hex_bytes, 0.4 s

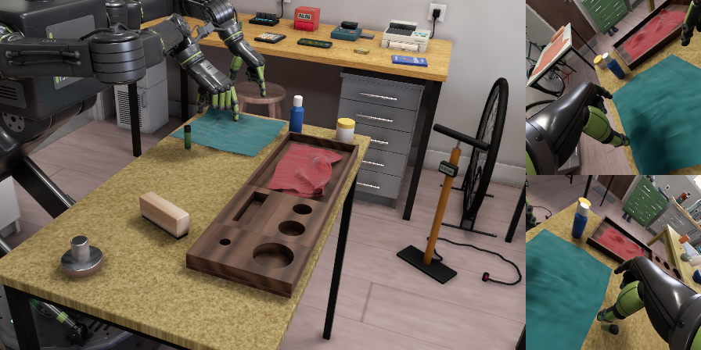R -88 480 1179, 3 100 6, 91 0 -40, 59, tips 15 -4 124, 15 97 126, 6 43 74, -10 40 66, -21 39 59. L -19 481 1368, -2 100 -6, -92 0 39, 59, tips 15 4 125, 15 -98 126, 6 -44 74, -10 -40 66, -21 -40 59. Base. Camera 574, 3 48 87, 100 -5 0

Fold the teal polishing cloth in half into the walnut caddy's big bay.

7E67C5A288008008006278008008008008008008008008008008008008008008007C3837A2580080080062A800800800800800800800800800800800800800800800800800800
